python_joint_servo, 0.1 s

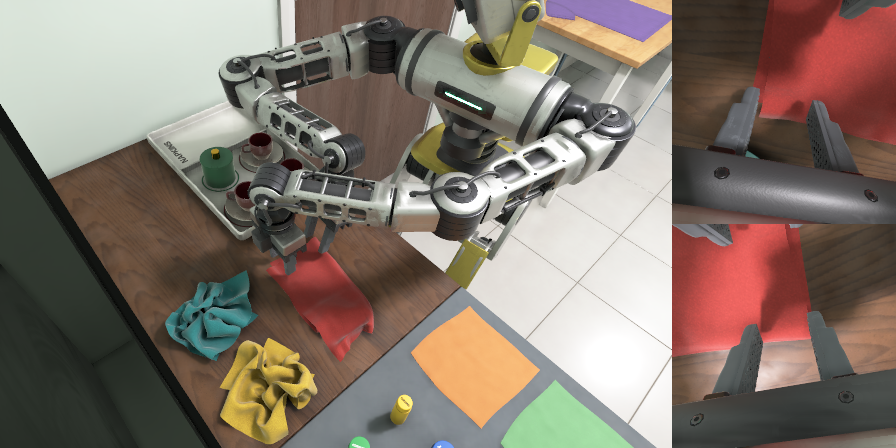R joints 78 39 -88 126 64 -93 99, 377 -120 38, 25 -6 -97, -22 -98 0, 40. L joints 83 -19 -89 45 85 -90 -130, 459 -137 37, -5 1 -100, 22 97 0, 42. Torso joints 319. Base. Camera 813 236 750, -53 -38 -76, -63 78 5
right.servo_j([1.354, 0.681, -1.543, 2.197, 1.114, -1.623, 1.722])
right.gripper.move(0.040)
left.servo_j([1.446, -0.324, -1.545, 0.780, 1.485, -1.568, -2.262])
left.gripper.move(0.042)
torso.move(0.319)
base.move(0.000, 0.000, 0.000)

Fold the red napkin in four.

right.servo_j([1.349, 0.682, -1.546, 2.196, 1.108, -1.621, 1.723])
left.servo_j([1.443, -0.323, -1.546, 0.779, 1.483, -1.563, -2.261])
